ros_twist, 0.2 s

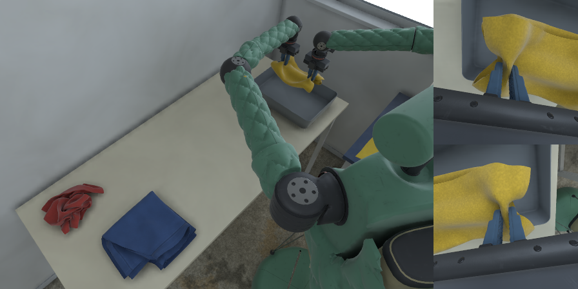R 834 -159 222, 0 0 -100, -82 -57 0, 12. L 974 -64 222, 0 0 -100, -82 -57 0, 12. Base. Camera -210 507 1219, 58 -10 -81, -18 -98 -1

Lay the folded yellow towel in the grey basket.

right_twist: {linear: {x: 0.020, y: -0.031, z: -0.084}, angular: {x: 0.00, y: 0.00, z: 0.00}}
right_gripper: {position: 0.006}
left_twist: {linear: {x: 0.019, y: -0.027, z: -0.083}, angular: {x: 0.00, y: 0.00, z: 0.00}}
left_gripper: {position: 0.008}
cmd_vel: {linear: {x: 0.000, y: 0.000}, angular: {z: 0.00}}
